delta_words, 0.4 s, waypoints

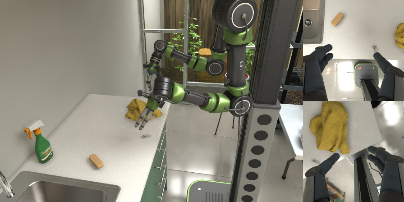R -12 680 1373, 0 100 0, 60 0 80, 69, tips 0 -44 146, 12 43 147, -12 43 147. L -65 631 935, -49 87 11, 28 4 96, 101, tips 0 59 146, 12 -58 147, -12 -58 147. Base. Camera 994, -2 50 87, 100 5 0

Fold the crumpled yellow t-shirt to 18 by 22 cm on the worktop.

R right 1 open 1t500500500i500501500m500501500 L right 1 open 1t500500500i500500499m500500499 B544497487
